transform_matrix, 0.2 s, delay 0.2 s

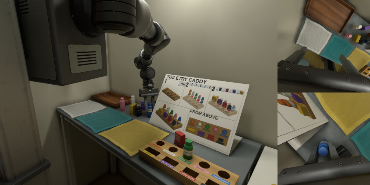R 567 -122 861, -14 -15 -98, -72 69 0, 31. L 513 273 1113, 0 0 -100, 0 -100 0, 110. Camera -291 -528 1219, 84 47 -27, 49 -87 -1
right matrix: -0.675 -0.723 -0.144 0.567 -0.708 0.690 -0.149 -0.122 0.207 0.001 -0.978 0.861; gripper: 0.031
left matrix: 1.000 0.000 -0.001 0.513 0.000 -1.000 0.000 0.273 -0.001 0.000 -1.000 1.113; gripper: 0.110

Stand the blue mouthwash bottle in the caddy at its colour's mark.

right matrix: -0.676 -0.723 -0.142 0.550 -0.708 0.691 -0.149 -0.118 0.205 0.000 -0.979 0.907; gripper: 0.028
left matrix: 1.000 0.001 0.000 0.513 0.001 -1.000 0.000 0.273 0.000 0.000 -1.000 1.113
